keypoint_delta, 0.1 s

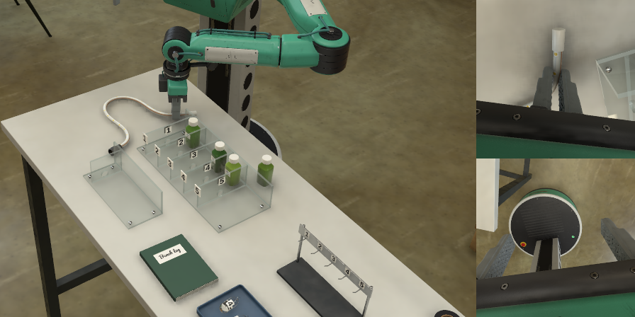R -322 986 1853, 0 100 0, -88 0 47, 110. L -86 1161 1557, -1 100 0, 13 0 -99, 9. Base. Camera 1183, 4 64 77, 100 -7 0

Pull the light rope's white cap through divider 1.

R500500500500500500500500500 L489499495496500509505500491
